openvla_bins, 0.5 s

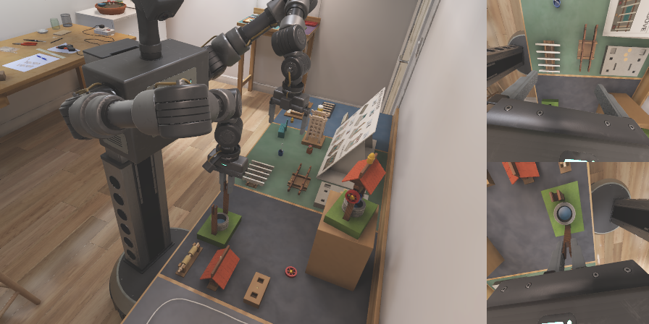R -51 80 1015, -6 80 60, -92 -28 28, 13. L 149 -128 1137, -6 80 60, 83 37 -41, 110. Base. Camera 823, 6 -80 -60

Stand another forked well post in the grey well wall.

127 144 141 128 128 128 16 128 128 128 128 128 128 255 128 128 128
